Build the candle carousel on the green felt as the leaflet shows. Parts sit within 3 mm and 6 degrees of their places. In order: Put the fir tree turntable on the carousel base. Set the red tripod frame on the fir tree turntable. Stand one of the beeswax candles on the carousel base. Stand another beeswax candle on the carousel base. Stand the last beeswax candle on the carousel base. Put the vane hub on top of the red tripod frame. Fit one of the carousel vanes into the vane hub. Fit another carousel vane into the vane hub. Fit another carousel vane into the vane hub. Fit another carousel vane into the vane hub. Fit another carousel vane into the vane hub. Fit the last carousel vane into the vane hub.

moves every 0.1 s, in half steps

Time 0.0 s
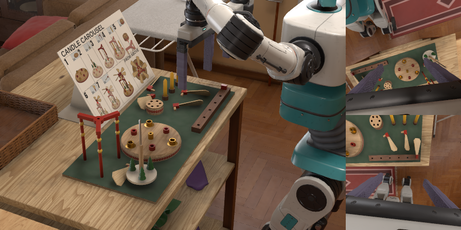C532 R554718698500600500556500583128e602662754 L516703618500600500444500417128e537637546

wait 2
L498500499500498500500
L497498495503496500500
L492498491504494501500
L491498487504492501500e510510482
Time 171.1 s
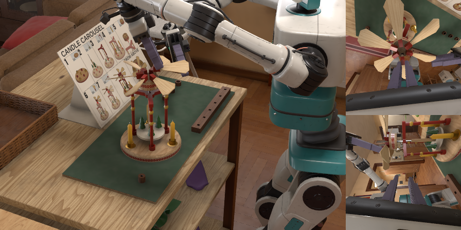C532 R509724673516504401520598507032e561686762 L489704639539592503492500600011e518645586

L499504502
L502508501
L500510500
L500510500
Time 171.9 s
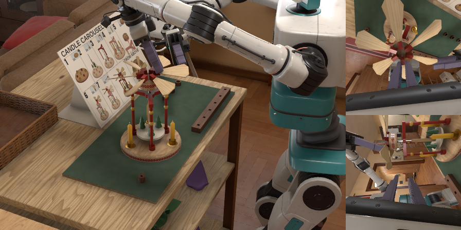C532 R509724673516504401520598507032e561686762 L490708640538593502492501600011e518646586

L503510500
L502508501
L500506500
hold
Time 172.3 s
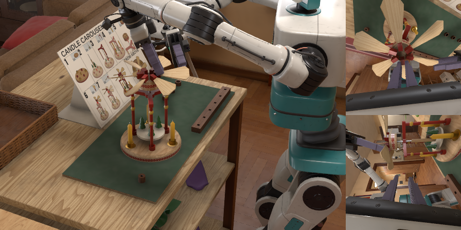C532 R509724673516504401520598507032e561686762 L490709640538593502492501600011e518647585

hold
hold
L500500500500500500510
L500500500500500500505
hold
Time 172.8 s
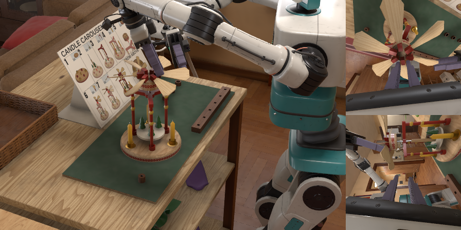C532 R509724673516504401520598507032e561686762 L490709640538593502492501600021e518647585

hold
hold
hold
hold
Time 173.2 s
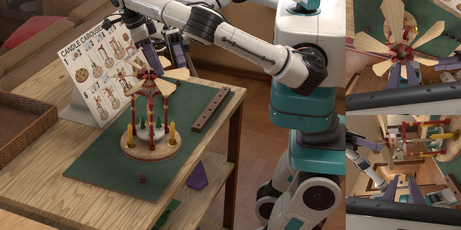C532 R509724673516504401520598507032e561686762 L490709640538593502492501600016e518647585

hold
R504498511 L500498500
R506496526500500500528 L500496500
R510494546 L500492500
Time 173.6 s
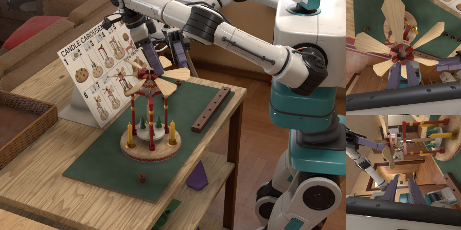C532 R510724676516504401520598507033e562686763 L490709639538593502492501600016e518646585

R512496563 L502488501
R514500576 L502484501
R517502581 L500478500499498502500
R517504575e519498514 L498468493496488502500
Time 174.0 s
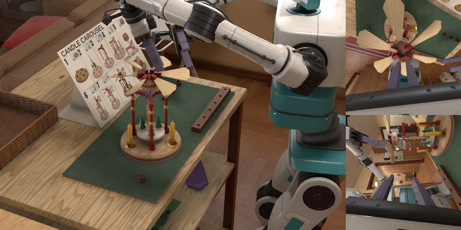C532 R514724693516504401520598507060e568686768 L490705639537593502490501600016e519645585

R515504566e513496509 L496460486492478503500
R510502546 L494464471486464504500
R508502528 L492472454482454506540e524466473
R504502511 L490486438481448507540
